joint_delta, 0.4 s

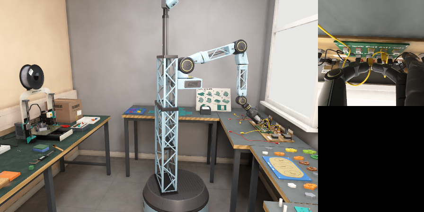R joints 0 68 -7 113 12 -43 -82, 753 -119 70, 65 -25 -72, 35 94 -1, 6, tips 0 -17 159, 30 94 177, 0 12 161, -30 93 177. Torso joints 739. Base. Camera -506 -1774 635, 19 96 -21, 98 -19 0

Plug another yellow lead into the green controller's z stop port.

R514508507500476484511494t500511493i500501500m500484491r500501499 B500500500
